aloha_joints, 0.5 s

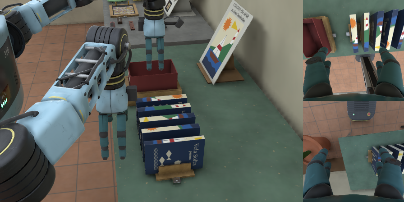R joints 103 44 -85 116 105 -98 -16, 395 -125 282, 0 0 -100, 0 100 0, 112, tips 19 -66 131, 19 66 131, -19 66 131, -19 -66 131. L joints 109 53 -97 93 -78 98 -50, 499 268 283, -1 0 -100, 0 -100 0, 112, tips 19 66 131, 19 -66 131, -19 -66 131, -19 66 131. Torso joints 771. Base. Camera 464 -734 764, 2 84 -55, 100 -3 -2
[1.904, 0.930, -1.691, 1.622, -1.363, 1.709, -0.876, 1.00, 0.019, 0.066, 0.131, 0.019, -0.066, 0.131, -0.019, -0.066, 0.131, -0.019, 0.066, 0.131, 1.804, 0.767, -1.487, 2.028, 1.833, -1.715, -0.283, 1.00, 0.019, -0.066, 0.131, 0.019, 0.066, 0.131, -0.019, 0.066, 0.131, -0.019, -0.066, 0.131, 0.771, 0.000, 0.000, 0.000]

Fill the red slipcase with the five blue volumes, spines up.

[1.907, 0.938, -1.689, 1.635, -1.363, 1.710, -0.870, 1.00, 0.019, 0.066, 0.131, 0.019, -0.066, 0.131, -0.019, -0.066, 0.131, -0.019, 0.066, 0.131, 1.806, 0.770, -1.484, 2.037, 1.836, -1.715, -0.277, 1.00, 0.019, -0.066, 0.131, 0.019, 0.066, 0.131, -0.019, 0.066, 0.131, -0.019, -0.066, 0.131, 0.771, 0.037, 0.000, -0.095]
